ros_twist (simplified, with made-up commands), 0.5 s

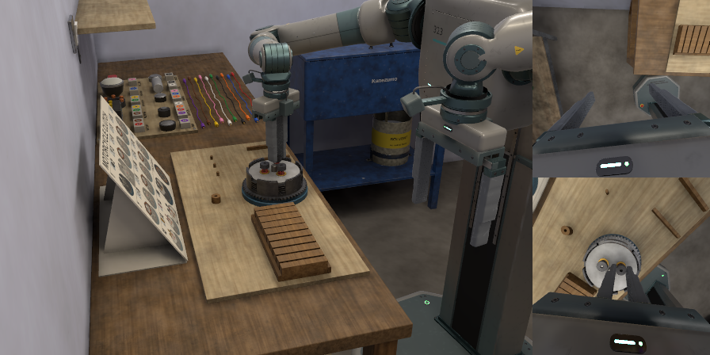R 449 -255 909, 0 0 -100, -93 -38 0, 23. L 455 391 1080, 0 0 -100, 0 -100 0, 128. Base. Camera 1021 976 1552, -36 -81 -46, -91 41 -2

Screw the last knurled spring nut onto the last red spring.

right_twist: {linear: {x: 0.000, y: 0.000, z: 0.000}, angular: {x: 0.00, y: 0.00, z: -0.39}}
right_gripper: {position: 0.000}
left_twist: {linear: {x: 0.000, y: 0.000, z: 0.000}, angular: {x: 0.00, y: 0.00, z: 0.00}}
left_gripper: {position: 0.128}
cmd_vel: {linear: {x: 0.000, y: 0.000}, angular: {z: 0.000}}
